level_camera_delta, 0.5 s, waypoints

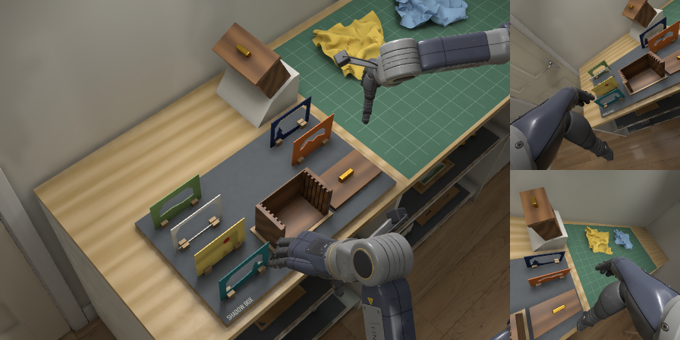R 252 974 900, -8 99 -6, 13 7 99, 96, tips 15 -12 123, 21 106 124, 4 106 125, -13 107 122, -28 104 102. L 107 963 480, 0 100 0, 76 0 -65, 96, tips 15 12 123, 21 -106 124, 4 -106 125, -13 -107 122, -28 -104 102. Base. Camera 2047, 1 81 59, 100 -1 0

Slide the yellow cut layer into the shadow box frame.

R500500500 L500501499 B593595449
